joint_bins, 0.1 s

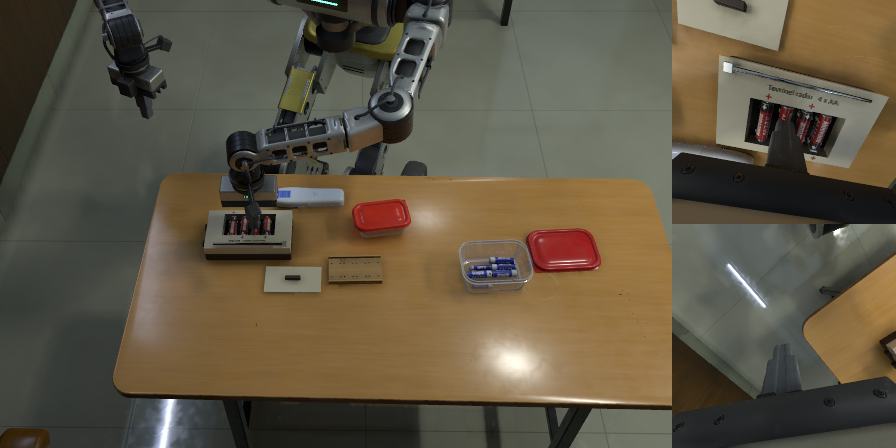R joints 78 71 -71 116 90 -99 51, 379 -310 678, 0 0 -100, 11 99 0, 0. L joints 79 6 -90 66 81 -85 -99, 504 -2 571, 0 0 -100, 36 -93 0, 0. Torso joints 108. Base. Camera 1350 530 1755, -59 -24 -77, -36 93 -1

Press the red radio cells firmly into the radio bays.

128 128 128 128 128 128 128 1 129 129 129 130 129 127 129 0 128 128 128 128
